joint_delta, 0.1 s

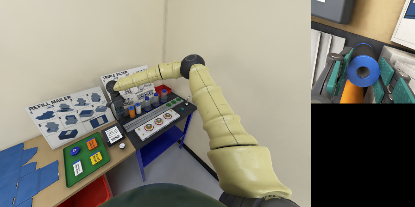R joints 107 16 64 90 108 70 -44, 768 72 898, 0 0 -100, 93 37 0, 44. Torso joints 605. Base. Head -16 39. Camera 133 -24 1465, 75 -22 -63, -28 -96 0

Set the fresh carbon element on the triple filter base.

R505504502505502503500492 B500500500
